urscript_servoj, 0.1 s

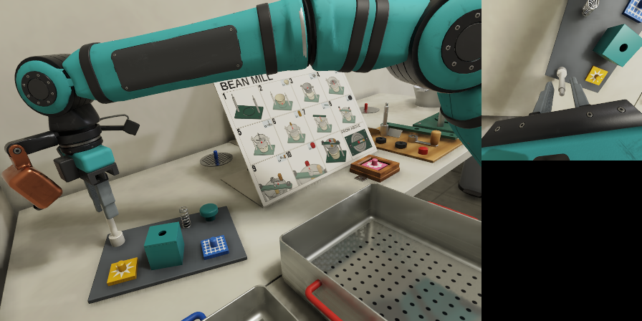R joints 6 33 62 0 86 -52, 969 -96 90, 0 0 -100, -72 70 0, 32. Camera 712 349 343, 0 -92 -40, -99 5 -11
servoj([0.1046, 0.5718, 1.0737, -0.0021, 1.4947, -0.9026])
rq_move(180)

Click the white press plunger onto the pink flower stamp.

servoj([0.1044, 0.5720, 1.0999, -0.0018, 1.4670, -0.9025])
